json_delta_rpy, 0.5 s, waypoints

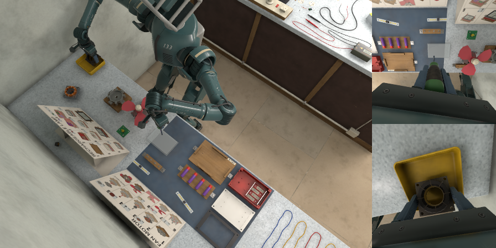R 385 -414 47, 1 0 -100, 17 -98 0, 78. L 388 331 319, -1 1 -100, -5 -100 -1, 29. Base. Camera 599 780 1422, -25 -31 -92, -77 64 0

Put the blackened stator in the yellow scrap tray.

{"right": {"position": {"x": 35.0, "y": 4.4, "z": 2.8}, "rotation": {"roll": -0.2, "pitch": 0.4, "yaw": -0.1}, "grip": 0.62}, "left": {"position": {"x": -0.1, "y": -0.3, "z": 1.4}, "grip": 0.01}, "base": {"forward": 0.0, "left": 0.1, "turn_left": 0.0}}
